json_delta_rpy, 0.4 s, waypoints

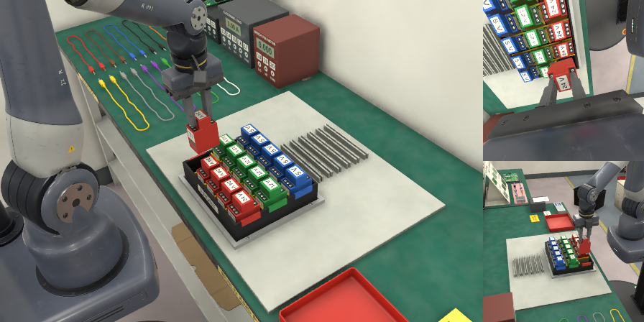R 375 141 190, 1 0 -100, -100 -7 -1, 27. Base. Camera 81 -622 756, 34 68 -65, 86 -50 -7

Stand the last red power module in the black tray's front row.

{"arm": {"position": {"x": -10.3, "y": 8.7, "z": -5.4}, "rotation": {"roll": 0.0, "pitch": 0.5, "yaw": -2.5}, "grip": 0.00}, "base": {"forward": -0.1, "left": 0.0, "turn_left": 0.0}}
